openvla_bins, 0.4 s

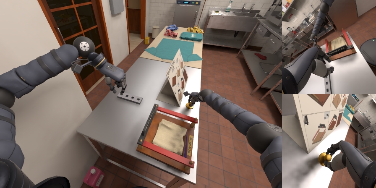R 365 72 837, 0 71 71, 20 -69 69, 20, tips 15 30 124, 24 66 125, 6 64 125, -10 42 56, -22 42 51. L -107 -12 537, 0 71 71, -99 -11 12, 8, tips 15 -30 124, 15 -63 125, 6 -44 74, -10 -40 66, -21 -39 60. Base. Head 14 45. Camera 689, 0 -71 -71

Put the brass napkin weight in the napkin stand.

124 110 105 128 128 128 13 128 128 127 128 128 128 128 128 128 128 128 128 128 128 128 128 128 128 128 128 128 22 128 128 128 128 128 128 128 128 128 128 128 128 128 128 128 128 128 128 128 128
